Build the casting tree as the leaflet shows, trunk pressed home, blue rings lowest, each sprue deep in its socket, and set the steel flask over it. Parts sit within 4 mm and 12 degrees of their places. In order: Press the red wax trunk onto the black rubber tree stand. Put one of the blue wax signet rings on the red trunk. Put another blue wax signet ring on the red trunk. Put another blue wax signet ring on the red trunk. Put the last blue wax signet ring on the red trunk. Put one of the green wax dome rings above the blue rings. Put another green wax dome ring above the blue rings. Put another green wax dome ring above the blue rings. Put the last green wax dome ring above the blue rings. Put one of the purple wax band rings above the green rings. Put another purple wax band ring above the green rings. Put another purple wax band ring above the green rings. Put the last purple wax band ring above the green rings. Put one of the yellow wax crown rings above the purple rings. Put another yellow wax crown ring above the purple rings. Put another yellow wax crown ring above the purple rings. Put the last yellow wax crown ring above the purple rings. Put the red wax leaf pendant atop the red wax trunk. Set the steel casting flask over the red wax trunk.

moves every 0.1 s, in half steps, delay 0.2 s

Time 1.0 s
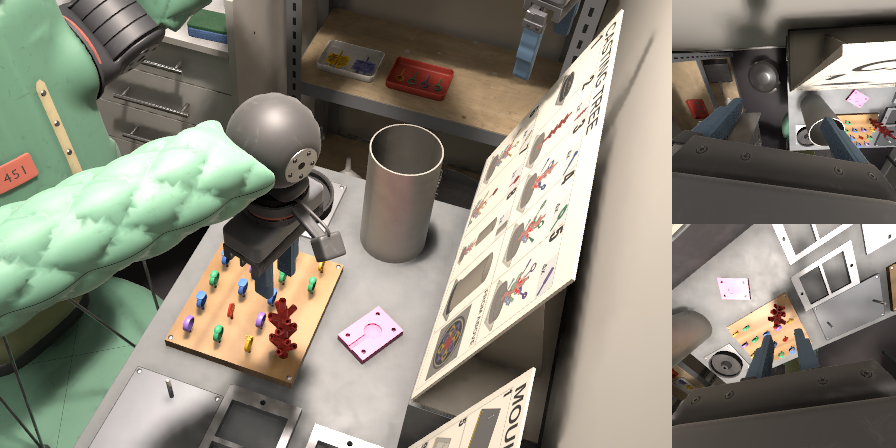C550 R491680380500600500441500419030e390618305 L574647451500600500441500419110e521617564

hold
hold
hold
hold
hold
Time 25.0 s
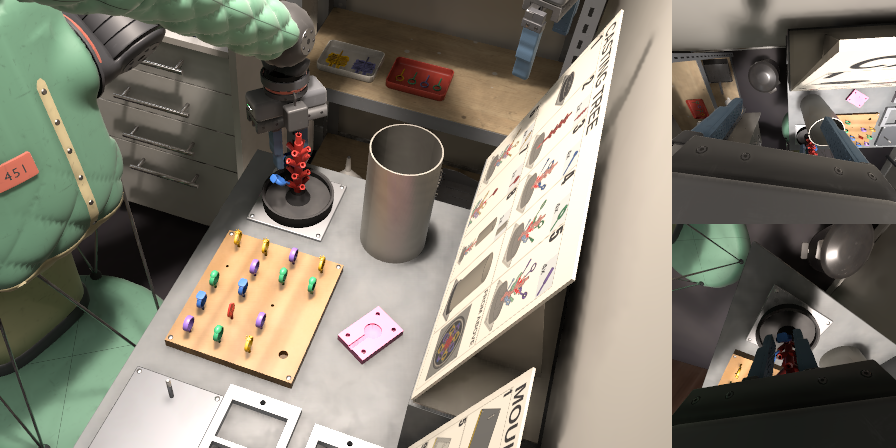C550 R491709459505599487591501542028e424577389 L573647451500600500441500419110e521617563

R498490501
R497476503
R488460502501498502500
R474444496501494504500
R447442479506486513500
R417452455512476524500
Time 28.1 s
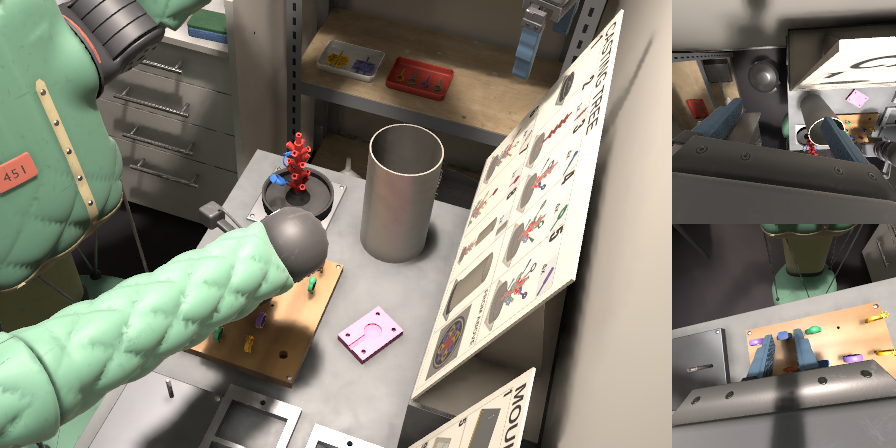C550 R463716399445581520534500594028e406633304 L573647451500600500441500419110e521617564

R496500499500500500493
hold
hold
hold
R498492501
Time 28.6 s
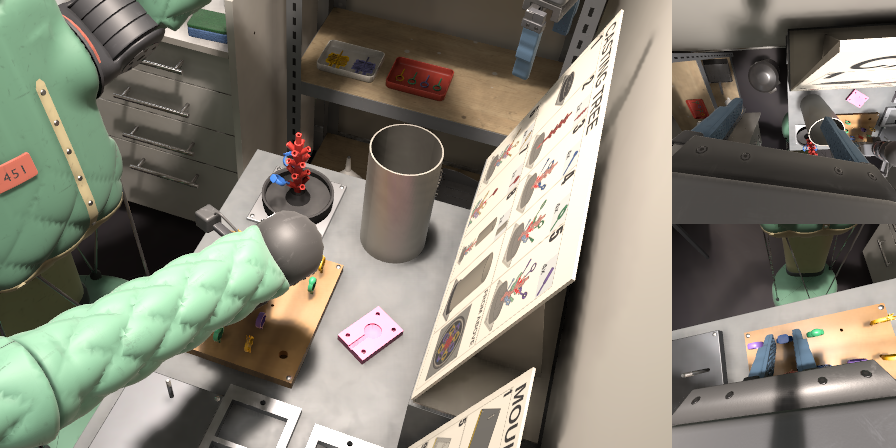C550 R462717399445581520534500594022e406633304 L573647451500600500441500419110e521617564

R498480501
R501468504503496497500
R510458512508488493500
R519458521518472484500
R531462532530452474500e526526502
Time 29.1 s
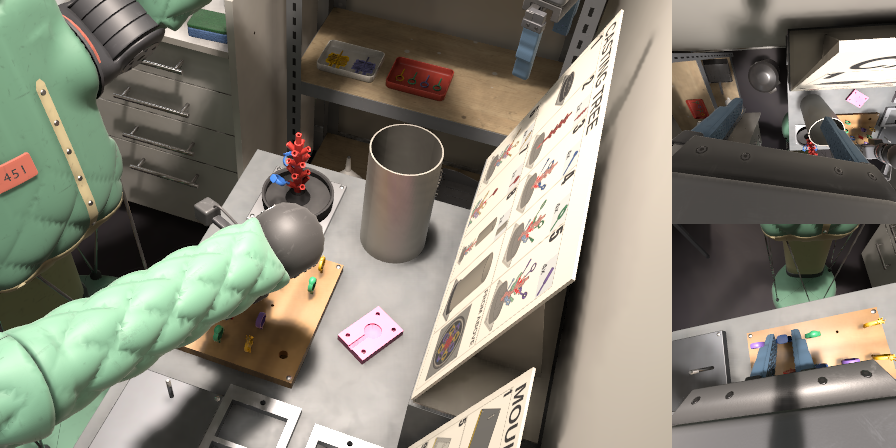C550 R464710400446582520528495596022e405632304 L573647451500600500441500419110e521617564

R537468537536438468500e532538501
R540472542537430463500e539546503
R543474545536424462500e544548505
R542476548534424460500
R545476549532422461500
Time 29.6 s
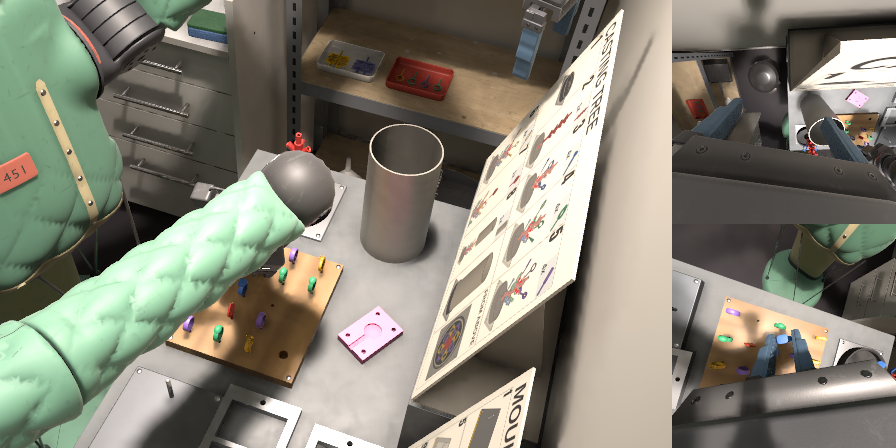C550 R473704409459589519472468591022e412639305 L573647451500600500441500419110e521617564

R545478549528422462500
R545482551524420461500e555546523
R546484553522418462500e554538527
R546486553517418461500
R544490553515418462500
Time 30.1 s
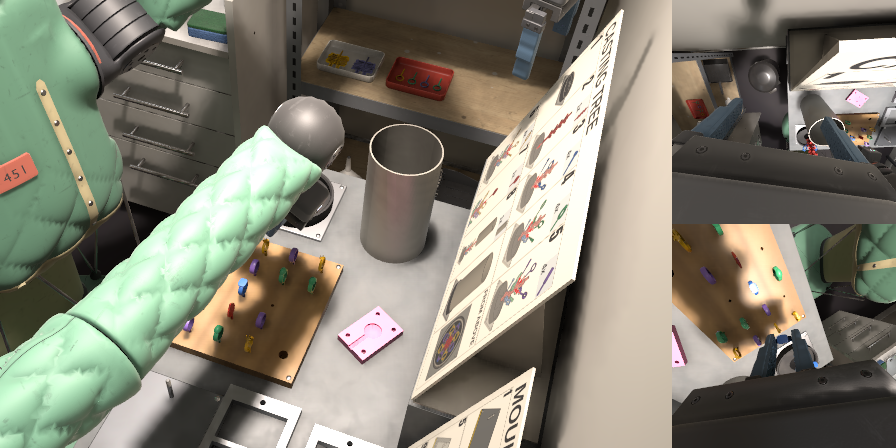C550 R487698424479596519408474531022e425649310 L573647451500600500441500419110e521617564

R541496552511418463500
R541500552509416462500
R534512550504424465500e546536532
R527526552501436470500e544534534
R516534545500456479500e536534527
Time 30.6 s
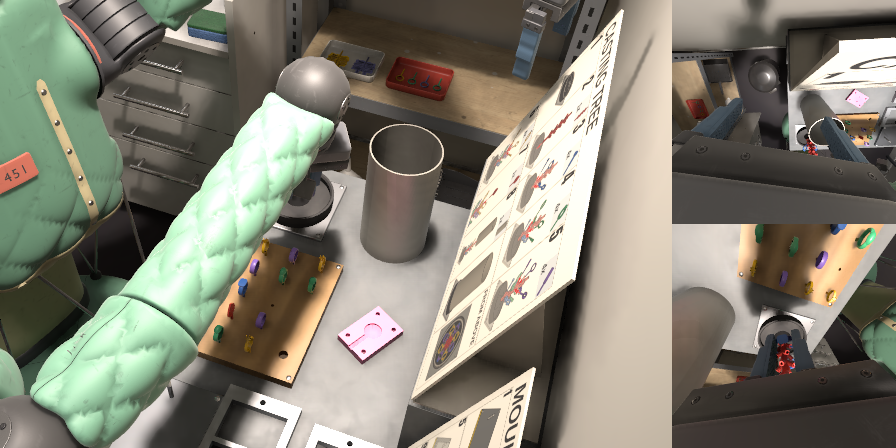C550 R498700438497598518408505460022e437659318 L573647451500600500441500419110e521617564

R504532526e521530514
R497522511501496497500e510522505
R495510504
hold
R497496499
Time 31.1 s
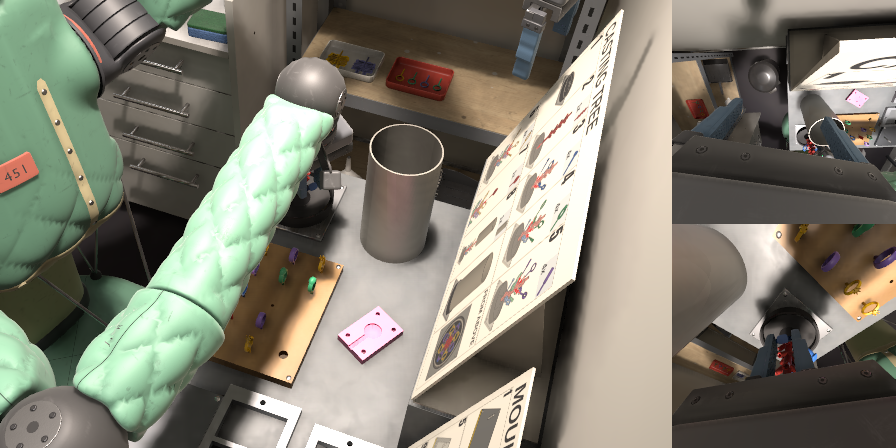C550 R499706443501598518415511448022e442663322 L573647451500600500441500419110e521617564

hold
hold
R496498501501500497500
R495500504
R494502506
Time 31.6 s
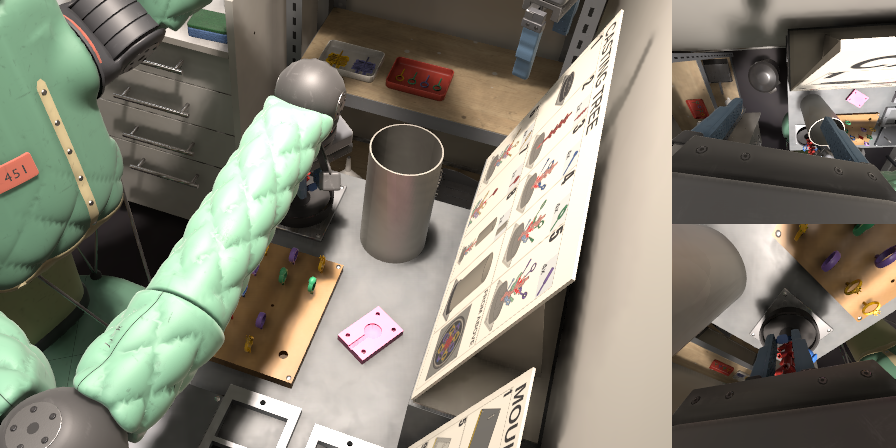C550 R499706443502598519415511448022e442663321 L573647451500600500441500419110e521617564

R494504506
R494506506
R494504506
R495504506
hold
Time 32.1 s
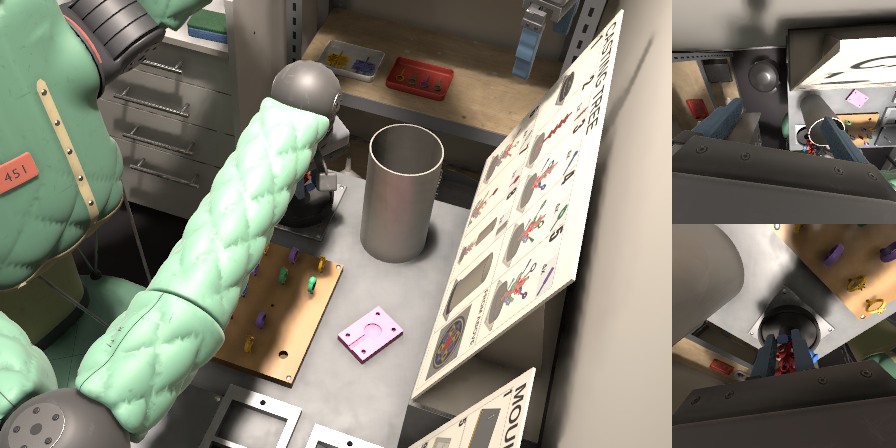C550 R498708445502598519415512448022e442664322 L573647451500600500441500419110e521617564

R496500501
R496498501
hold
hold
R498496501500500500506
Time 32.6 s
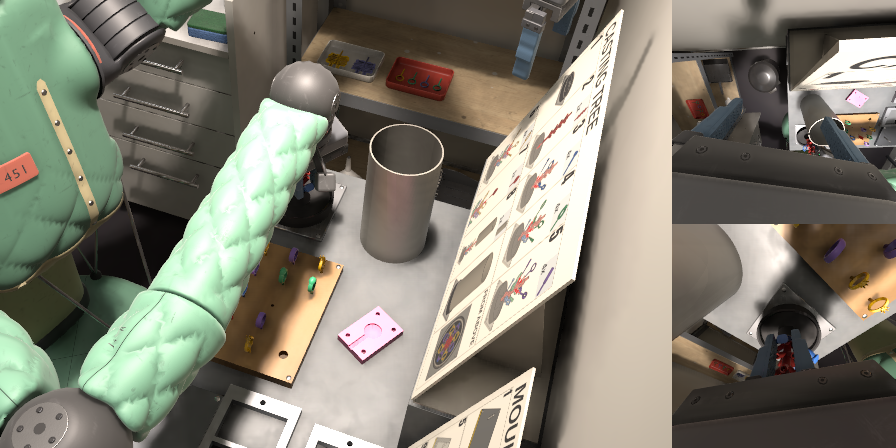C550 R498709445502598519415512448022e443665322 L573647451500600500441500419110e521617564

hold
hold
hold
R495490497
R496478495
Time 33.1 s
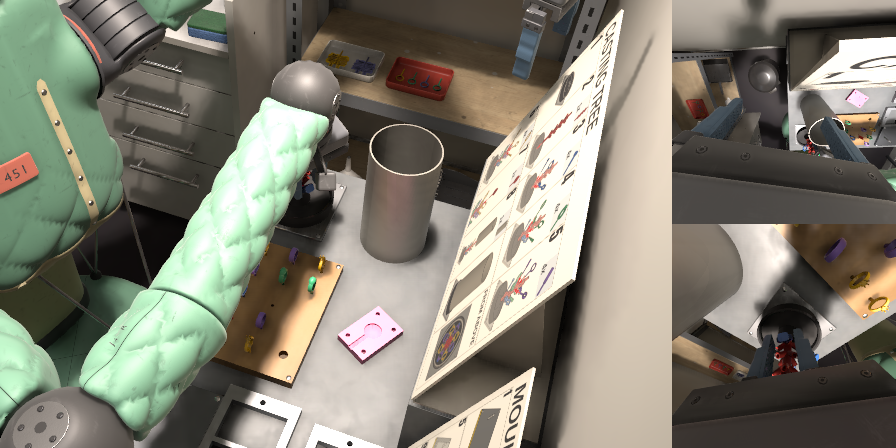C550 R498708445502598519415512448028e443664322 L573647451500600500441500419110e521617564

R492460488499498496500
R486442475496494493500
R469442455488482483500
R451458431477468472500
R436482415468460466500e426464443
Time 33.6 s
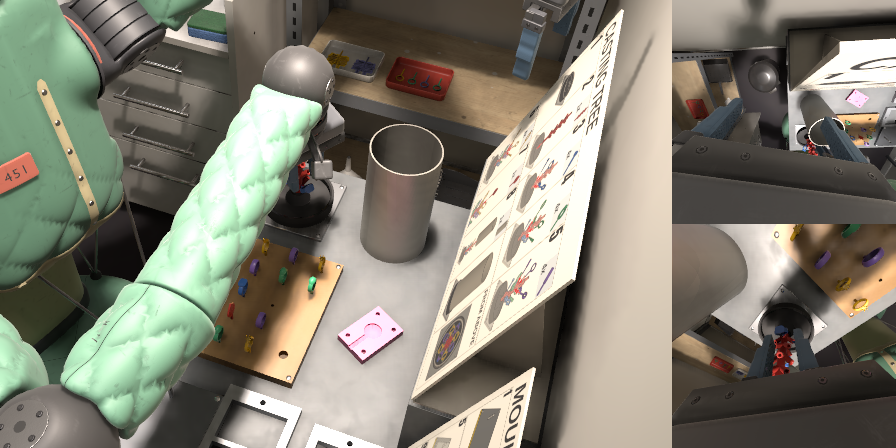C550 R496699440507599516419515443028e438658319 L573647451500600500441500419110e521617564

R428502403463456463500e411470436
R428518403460456466500
R429530405456456467500
R438540415458462473500
R456542432467472481500
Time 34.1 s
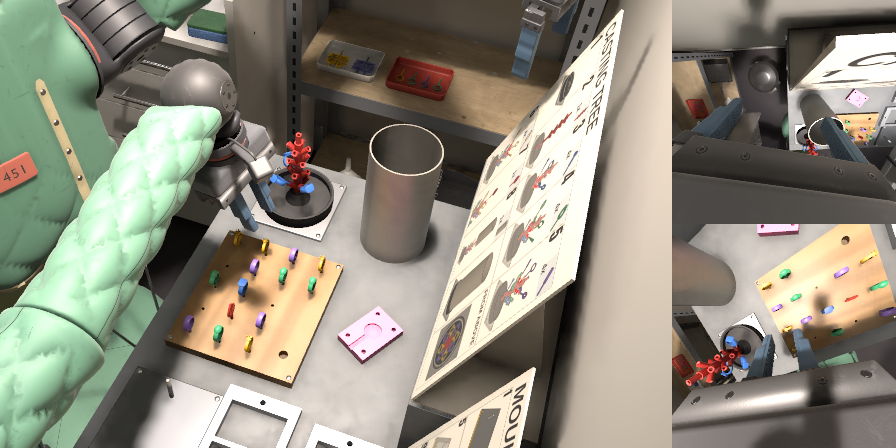C550 R479700416537593492452511413028e415651303 L573647451500600500441500419110e521617564

R475538453478482490500
R494532475490492495500
R503522491
hold
hold
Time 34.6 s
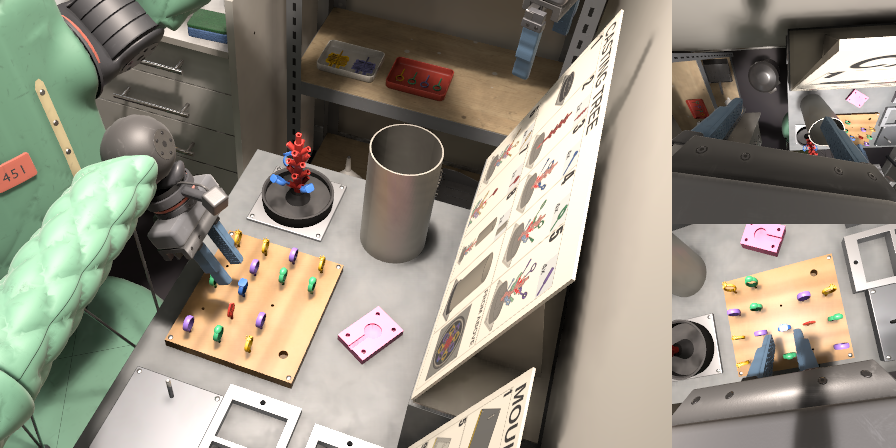C550 R474710405547586483466500406028e407655297 L574647451500600500441500419110e521617564

R497496499
hold
R499502498
R504508499
R508516498
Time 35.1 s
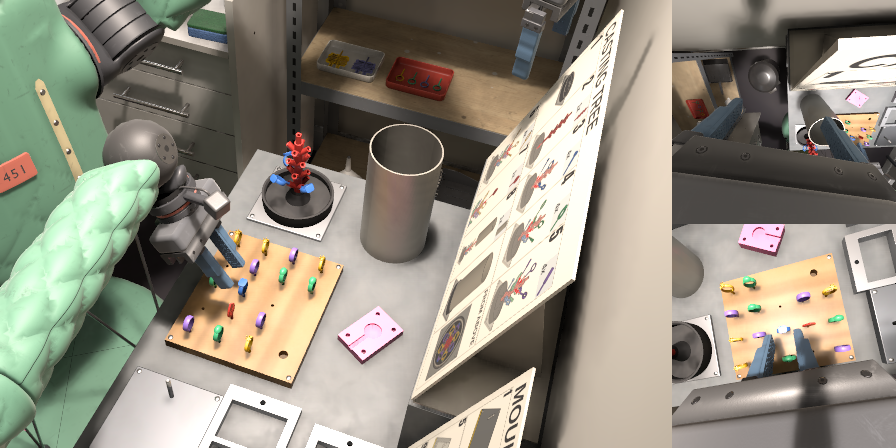C550 R474710405547586483466500406028e406655296 L573647451500600500441500419110e521617564

R513524496500502500500e509518501
R513526494
R509520495
R503512497
hold
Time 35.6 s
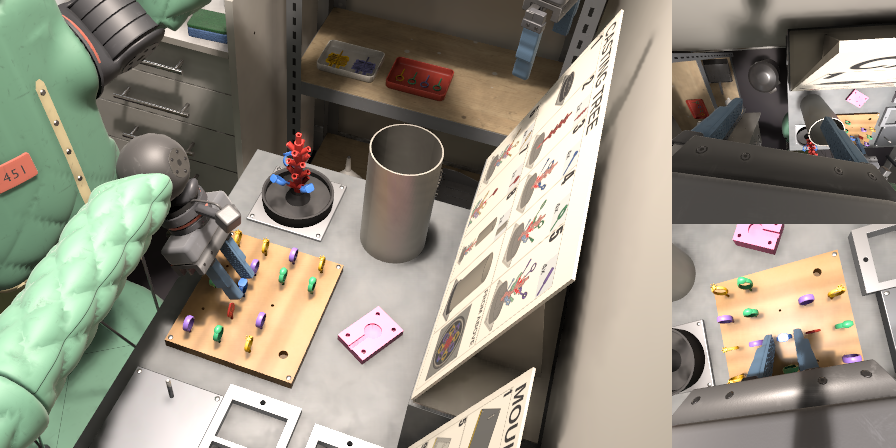C550 R477716404547587483465500406028e408658297 L573647451500600500441500419110e521617564

R498498501499500498493
hold
hold
hold
R497490499
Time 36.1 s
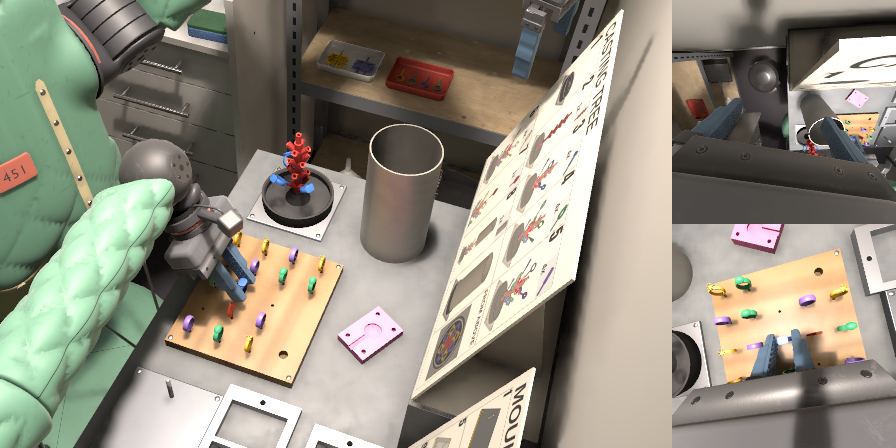C550 R478717404547586482465500406022e408659297 L573647451500600500441500419110e521617564

R497478499
R499462504499498503500
R506446513499498504500
R520432529495492512500
R539420553493484523500
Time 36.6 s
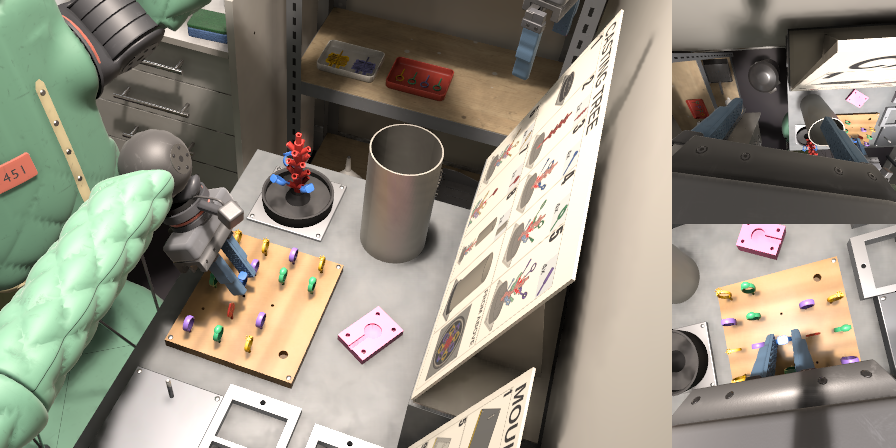C550 R478710405546587482466499406022e408655298 L573647451500600500441500419110e521617564

R555418575490478535500
R564424591490474541500
R569436600492470542500
R570450604494470542500e613478616
R571468608496470541500e612490624
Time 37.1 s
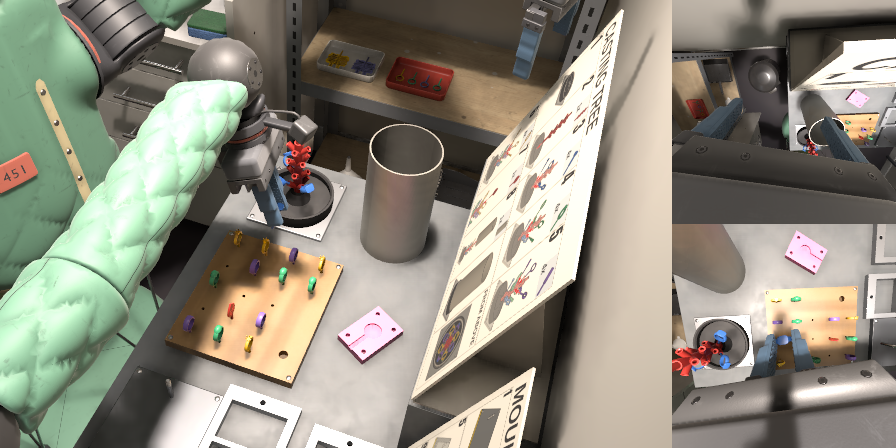C550 R493692425522596482488484402022e431640319 L574647451500600500441500419110e521617564

R569488613497468543500e601476636
R559516607500468542500e589486631
R542538596502470539500e573492620
R516562571504476534500e558520587
R486572536503484522500e538540541
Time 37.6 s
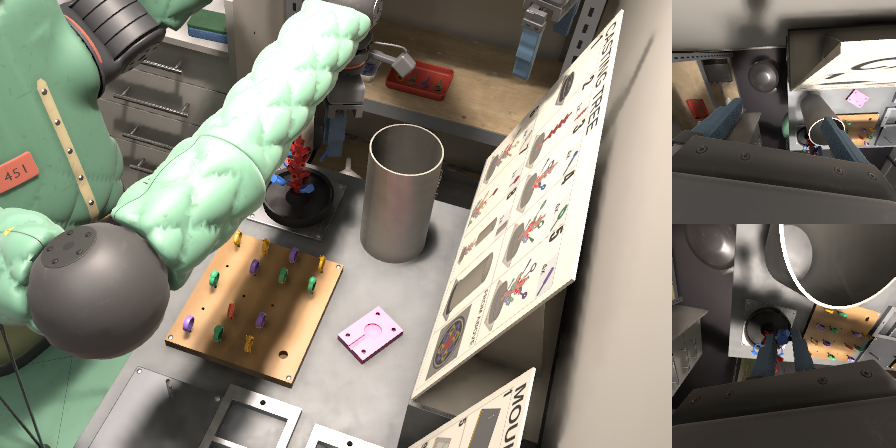C550 R509692452489598482522484404022e454634352 L573647451500600500441500419110e521616564

R467564508504490511500e521548502
R467542494501496504500
R475522493
R489508497
hold
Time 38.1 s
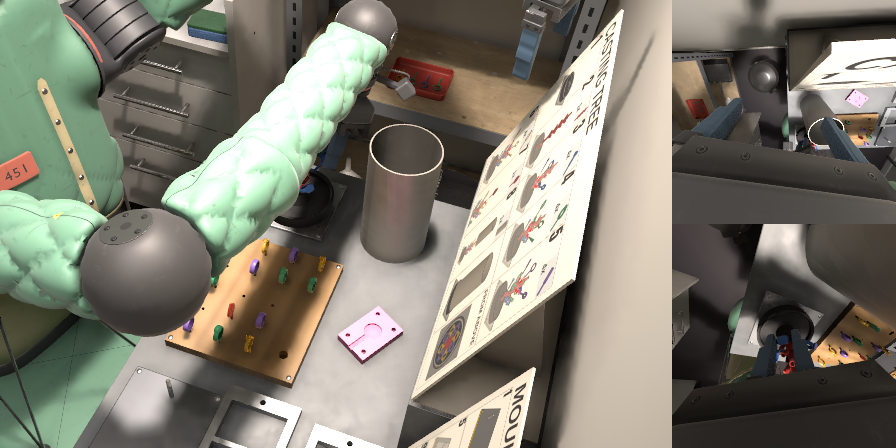C550 R504706456479596482532489406022e459640355 L573647451500600500441500419110e521616564

R498498501
hold
hold
hold
R495496497
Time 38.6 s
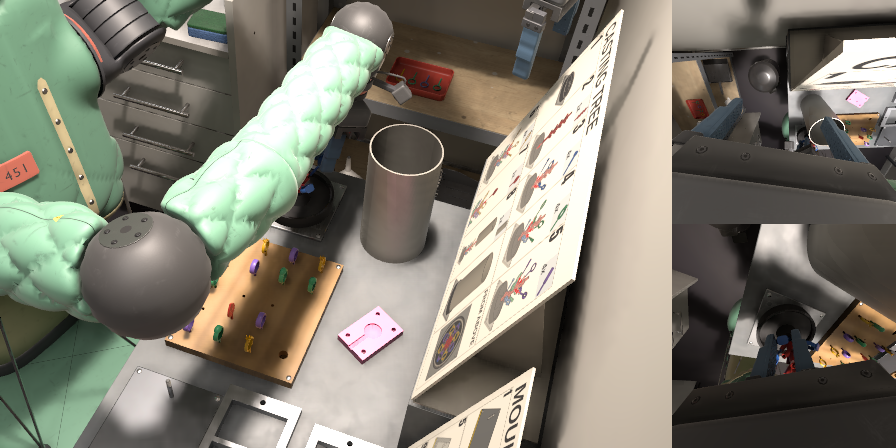C550 R504706456479596482532489406022e459640354 L573647451500600500441500419110e521616564

hold
hold
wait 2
R496498499501498497500
R494500500501498496500
R491502499499498496500
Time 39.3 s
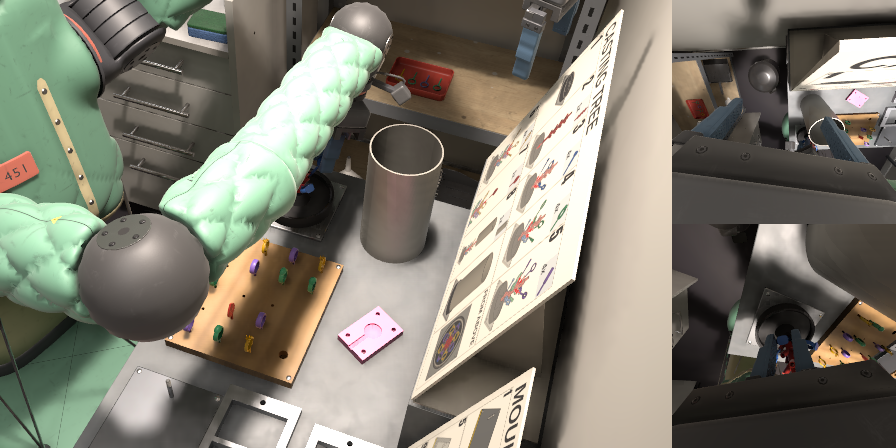C550 R504706456479596482532489406022e458640354 L573647451500600500441500419110e521616564

R491504497
R490506495
R490506495
R491504497
R493502498
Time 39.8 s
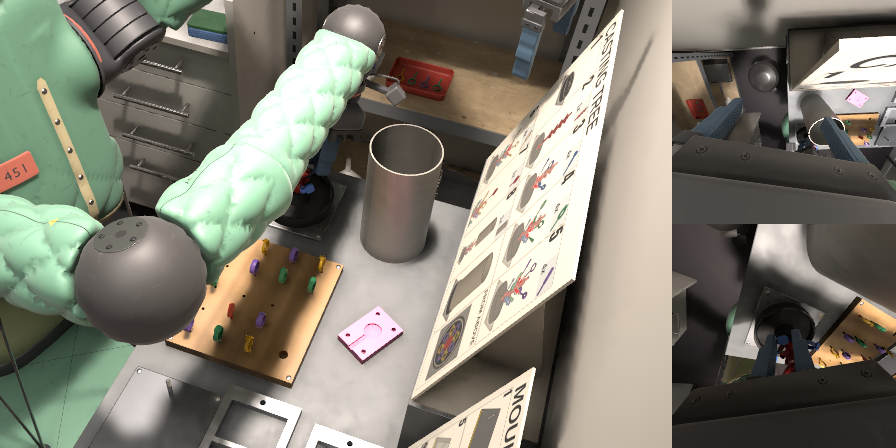C550 R502708455481596481533488406022e458641353 L573647451500600500441500419110e521616564

hold
hold
hold
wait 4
R496498501500500500506
hold
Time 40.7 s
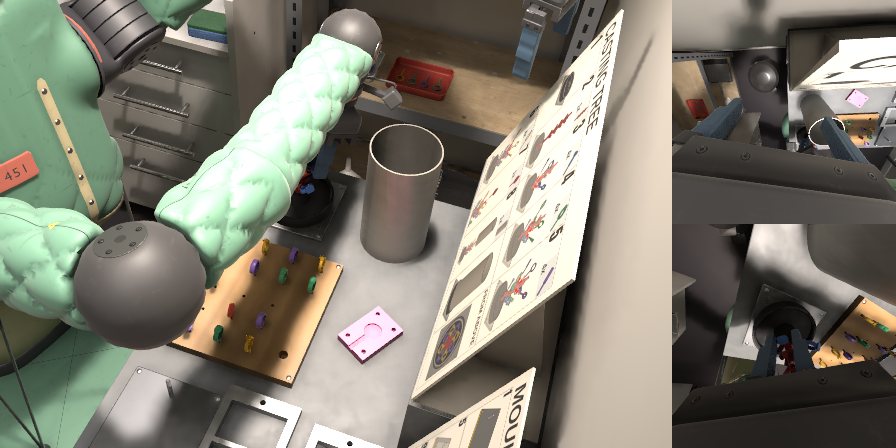C550 R502709455481596481533488406022e458641352 L573647451500600500441500419110e521616564

hold
hold
R500490500
R501478504
R505462503501502497500
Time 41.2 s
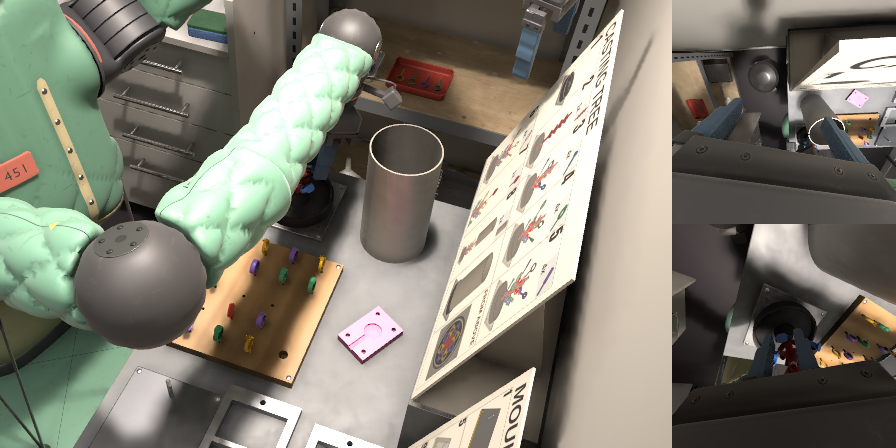C550 R502708455481596481533488406028e458641353 L573647451500600500441500419110e521616564

R511444496500504494500
R519440473499512484500e477464488
R526448442497522470500
R522462409497532457500
R510480390502536451500
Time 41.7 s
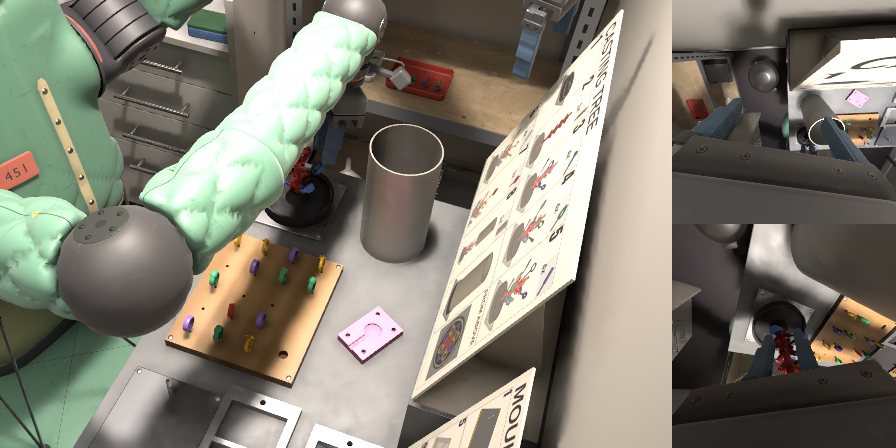C550 R506697450491598482523484404028e452632349 L573647451500600500441500419110e521616564

R492496385505538448500
R471510386507538448500e402496392
R455522397508536451500e401506399
R446532408510534453500e402520401
R452542421512528458500
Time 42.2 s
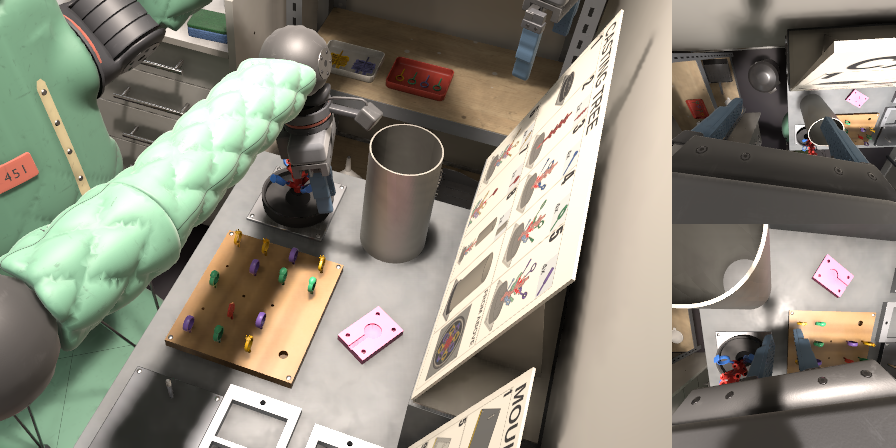C550 R502698420532593483479489403028e427628322 L573647451500600500441500419110e521617564

R467550435509520470500
R486550456505512484500
R502538480
R506524494
R504506499500500500500
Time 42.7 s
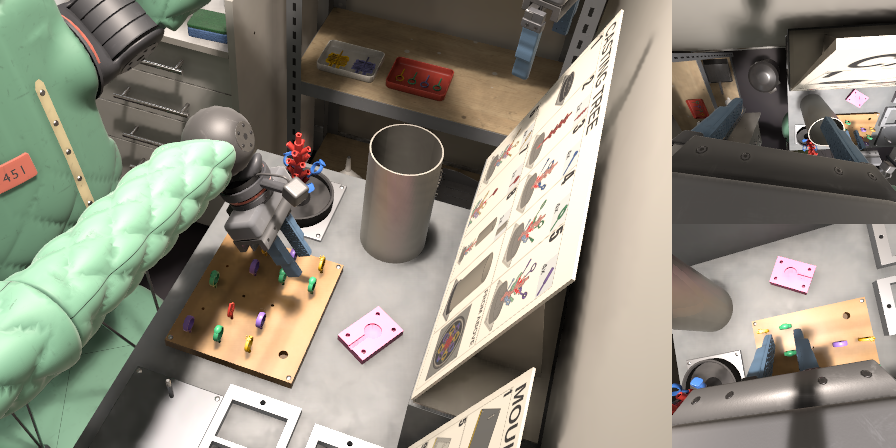C550 R497709407547587483466500406028e414636308 L573647451500600500441500419110e521617564

hold
hold
hold
R502504499
R506512498499500498500
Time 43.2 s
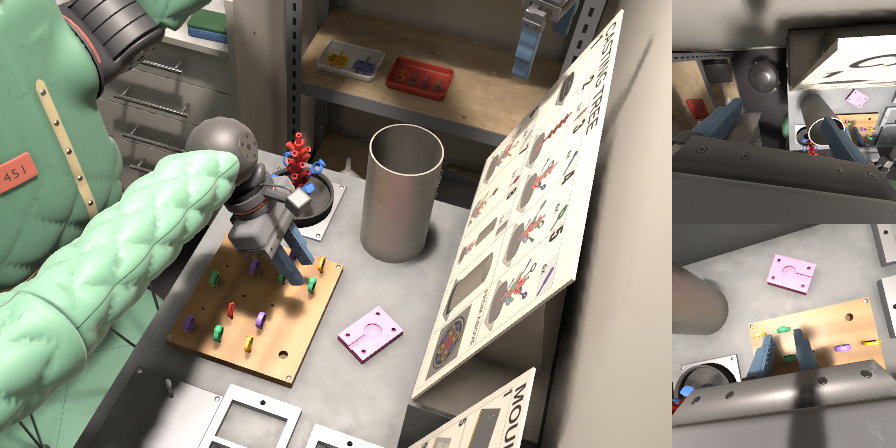C550 R498710407547587483466500406028e415637307 L573647451500600500441500419110e521617564

R510522497
R511526495
R511524495
R509514495
R503506497
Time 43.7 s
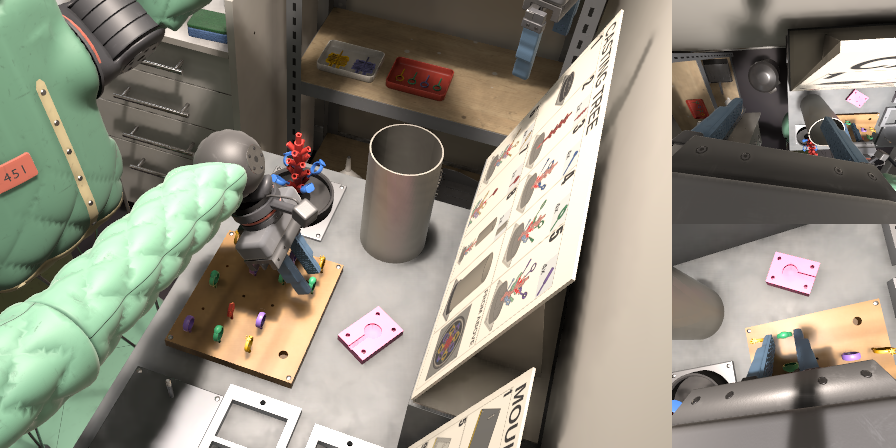C550 R501716406547586483466500406028e417641307 L573647451500600500441500419110e521617564

R499500498500500500493
hold
hold
hold
hold
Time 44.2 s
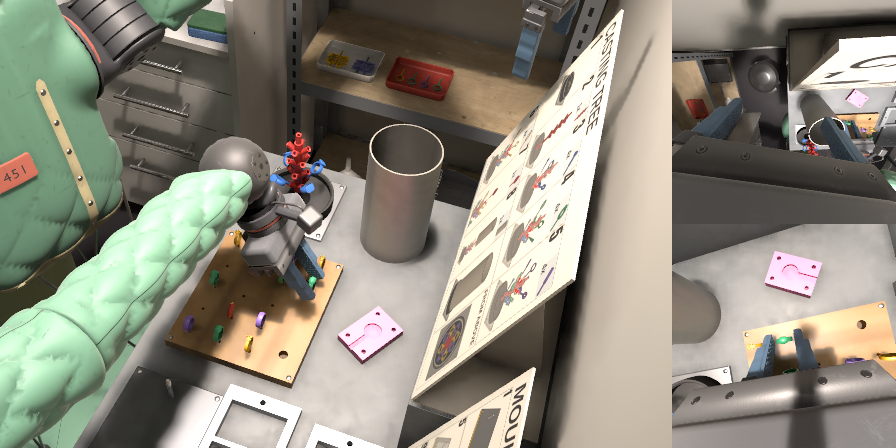C550 R502717406547586483466500406022e417642307 L573647451500600500441500419110e521617564

R496486501
R496472501e497488503
R497458509498496501500e502478512
R499446523495490504500e508466520
R502432546488478514500
R501420565480466523500
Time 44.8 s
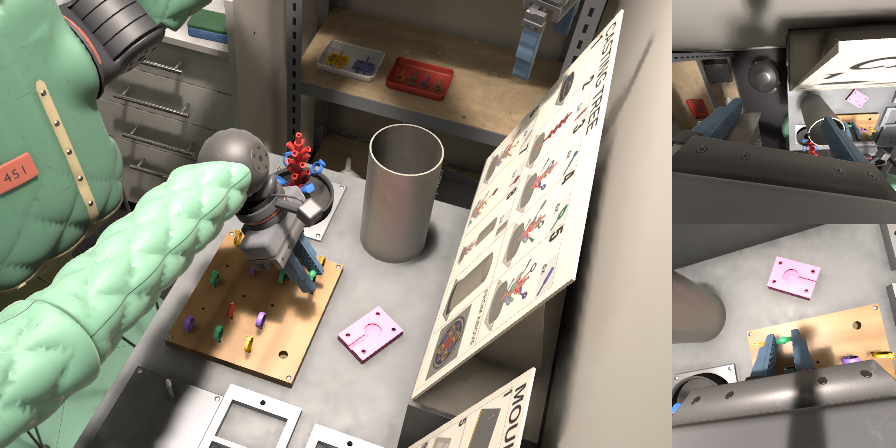C550 R501711407547586483468499405022e417636309 L573647451500600500441500419110e521617564

R503414583473454529500
R501418590473448534500
R501424596475446535500
R502432600478444536500
R502442608480442538500
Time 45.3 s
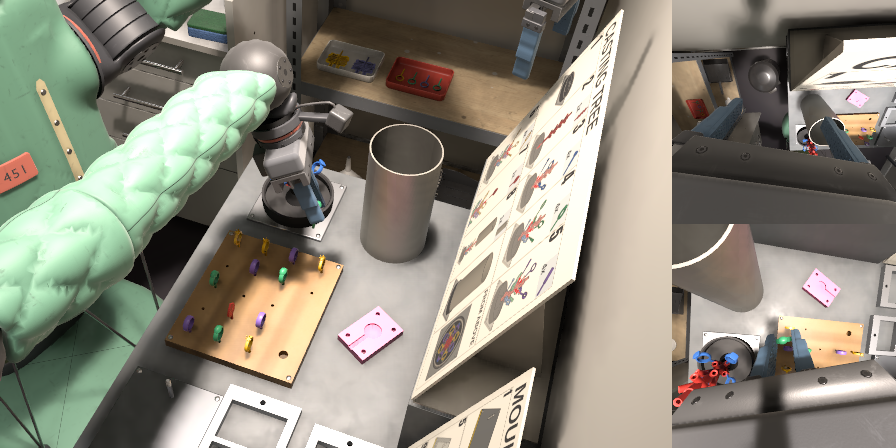C550 R502691426533592479506476403022e429620329 L573647451500600500441500419110e521617564

R500458613482440537500
R498482616485438538500e583510606
R496506608487438540500e582526602
R491534591489440539500
R485558561492446534500
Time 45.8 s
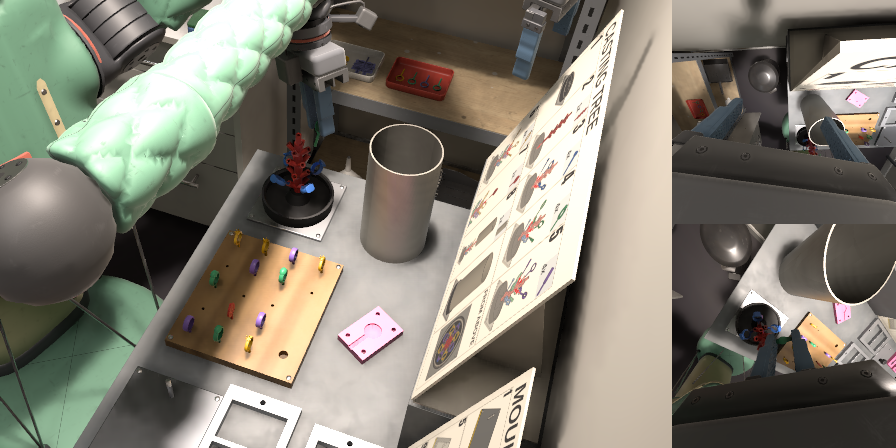C550 R503682455512596476562473426022e448618356 L573647451500600500441500419110e521616564

R480572523496460526500
R478570490498476515500
R480552475500490506500e508538479
R487530477e500522481
R493510490e501512491
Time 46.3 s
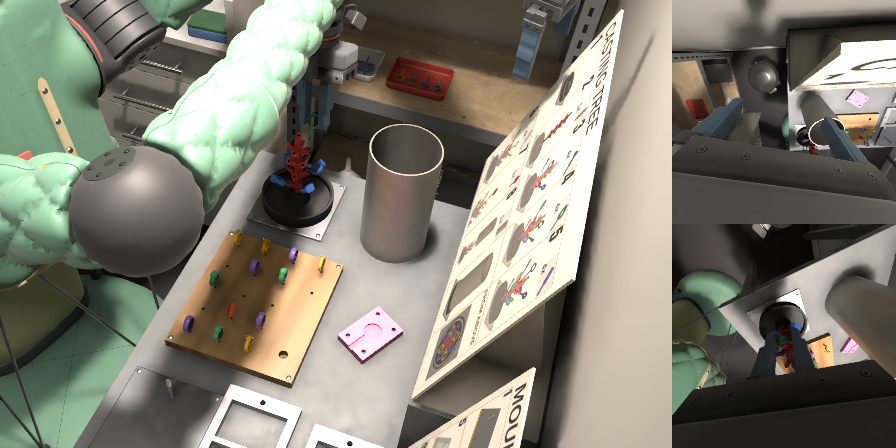C550 R499697464499596472589488455022e457630361 L573647451500600500441500419110e521616563

hold
R498498501
R497498499
hold
hold
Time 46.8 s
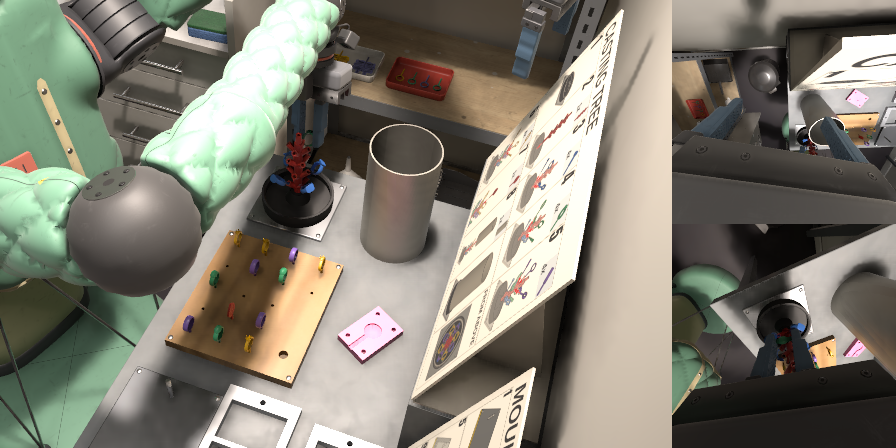C550 R499700462498596472589489456022e457631359 L573647452500600500441500419110e521617564

hold
R496496499
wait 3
R497498499
R495498497503500501500
R494500495
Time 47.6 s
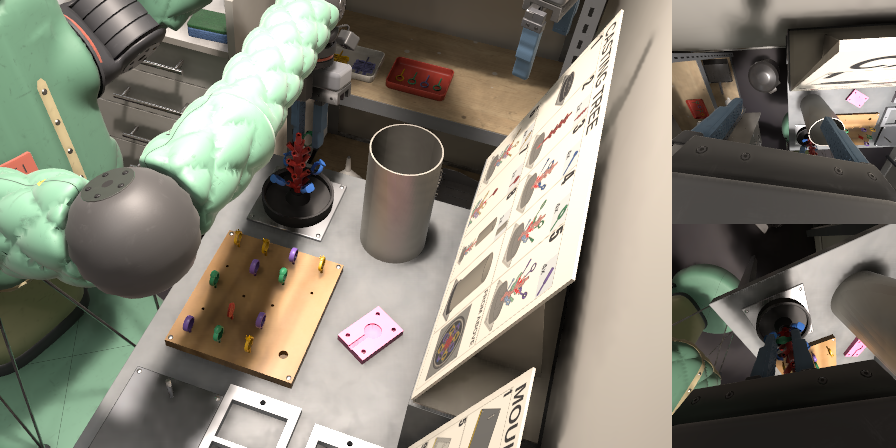C550 R498700461498596472589489455022e457631359 L573647451500600500441500419110e521617564

R494504494
R493504492
R493504492
R496504493
R496504493
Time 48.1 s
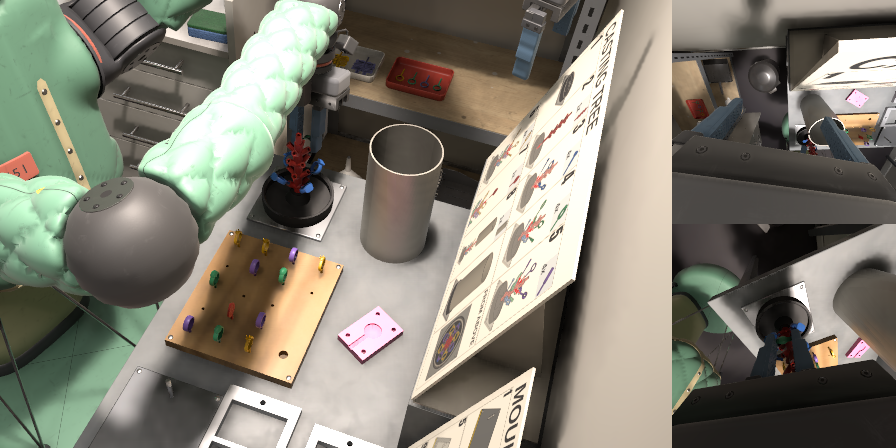C550 R497702460498596473589490455022e456632357 L573647451500600500441500419110e521617564

hold
hold
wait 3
R498498501
hold
hold
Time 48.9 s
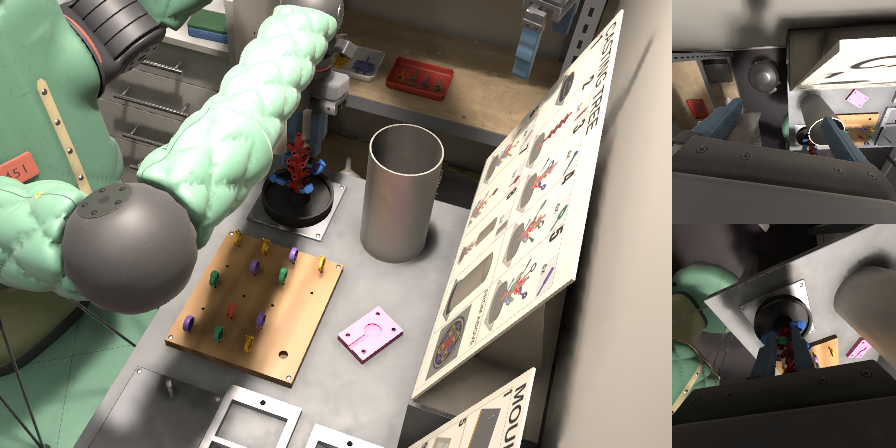C550 R497702459498596473589490455022e456633356 L573647451500600500441500419110e521617564

hold
R496498501500500500506
hold
hold
hold
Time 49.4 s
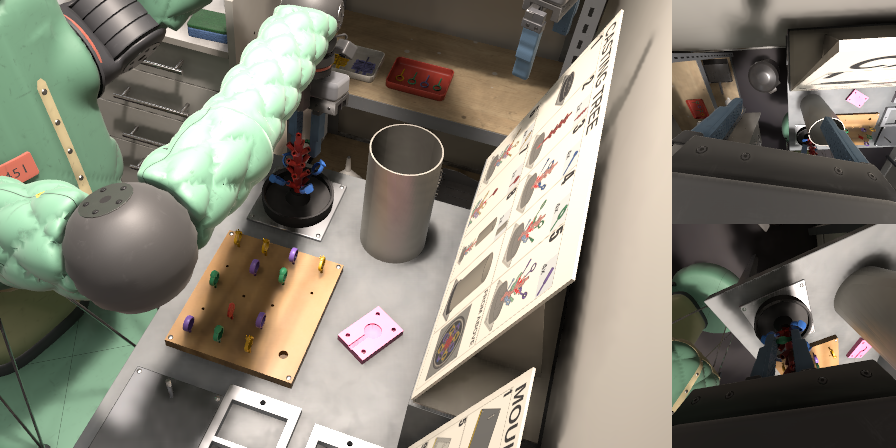C550 R497703459498596473589490455028e456633357 L573647451500600500441500419110e521617564

R498490501
R497476505
R499454509499502498500
R497428509500508494500e489466512
R492416496502522485500e472450496
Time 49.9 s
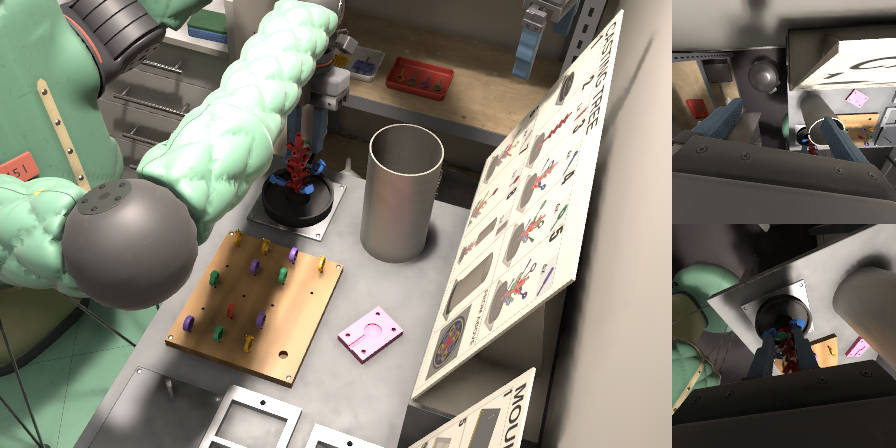C550 R497698460498596473589490455028e456631357 L573647451500600500441500419110e521617564

R485416473504542472500e451442471
R478436444507556462500e437448444
R473462418512566457500e421458420
R471494406516568457500e419478408
R472518402519566459500e421496407
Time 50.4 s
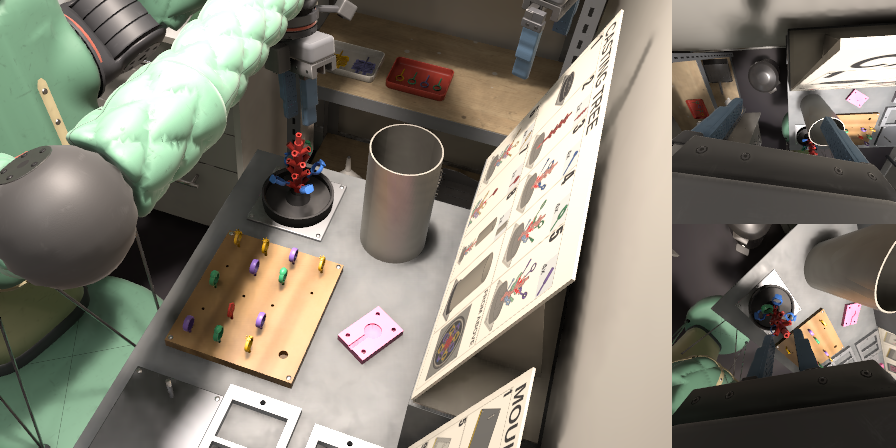C550 R494681451513596476560473424028e441615347 L573647451500600500441500419110e521616564

R474538403521564460500
R475554405523564459500
R477562413526562463500
R480570416529560464500
R484574421527554466500
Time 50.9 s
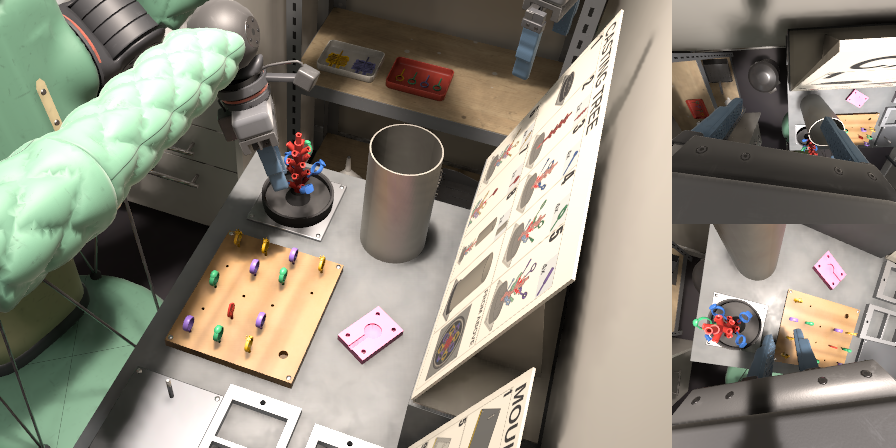C550 R488692426535592481498480402028e421618323 L573647451500600500441500419110e521617564

R489570437521540474500e466562439
R496558455514524485500e481554458
R505542475506510494500e497540478
R505524490
R501508497
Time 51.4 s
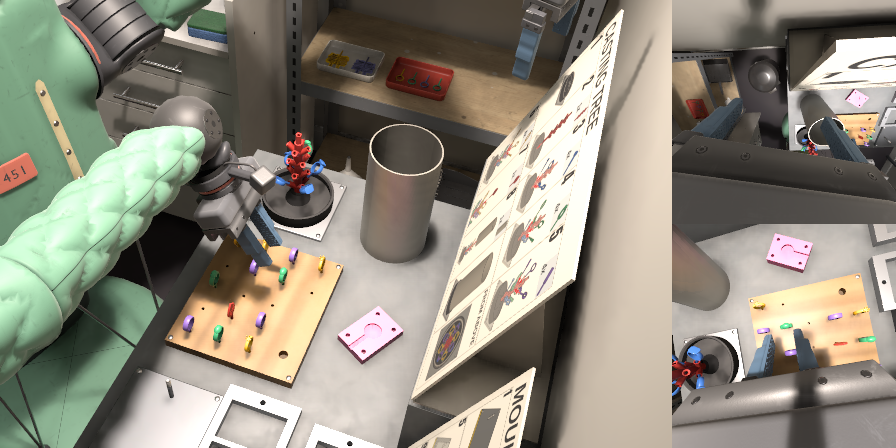C550 R487709411547587483466500406028e412630309 L573647451500600500441500419110e521617564

hold
hold
hold
R502504499
R506512498499500498500
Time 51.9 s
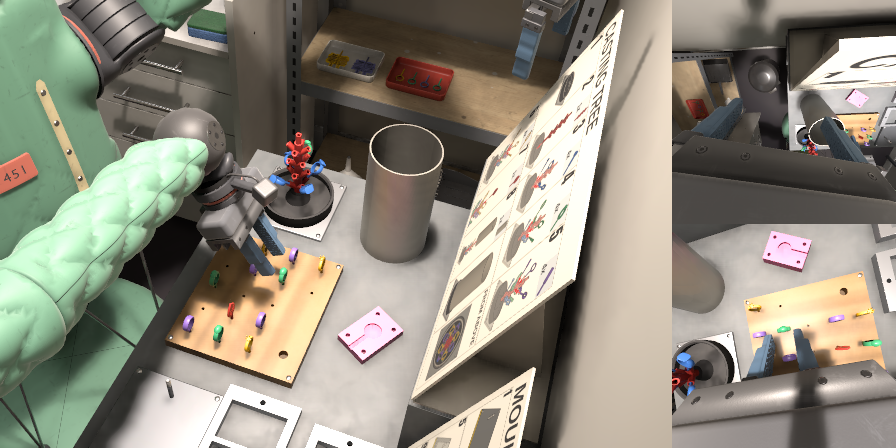C550 R487710411547587483466500406028e412631309 L573647451500600500441500419110e521617564

R511522495
R513526494
R513522494
R507516496
R503508497
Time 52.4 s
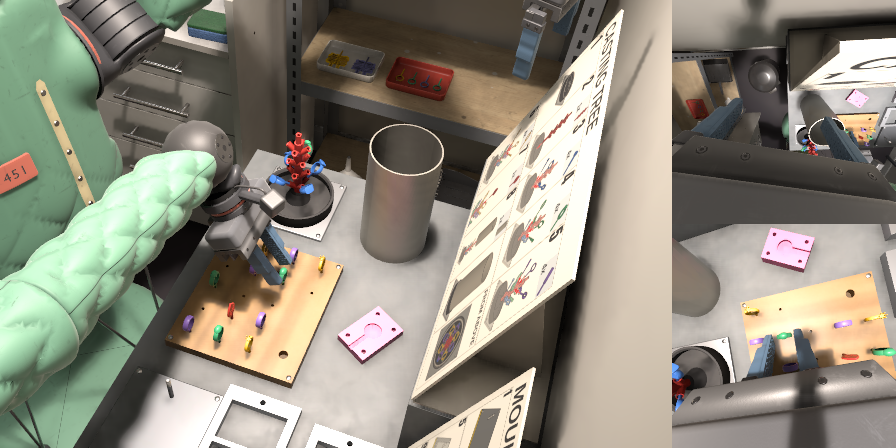C550 R491716410547586483466500406028e415635309 L573647451500600500441500419110e521617564

R500500500499502498493
hold
R496496499500500500500
hold
R497496499
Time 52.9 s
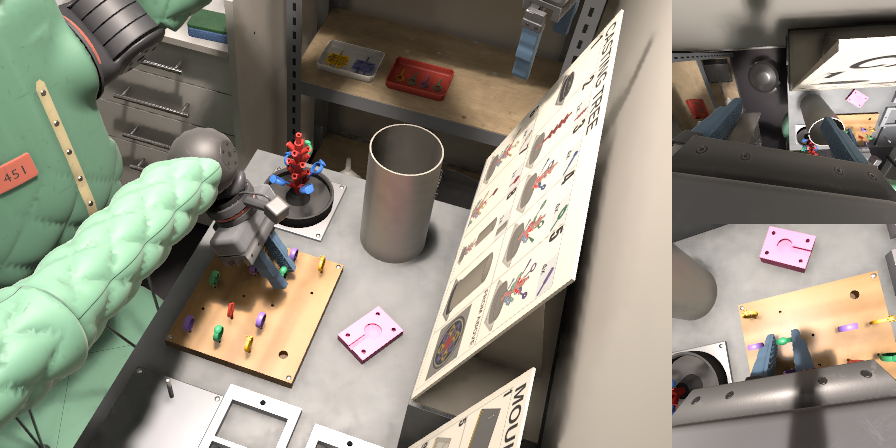C550 R491717410548586482466500406022e416636309 L573647451500600500441500419110e521617564

R498486501
R496472501502502499500
R496460508509510501500
R497456516520522502500
R496456528535542506500e506508500
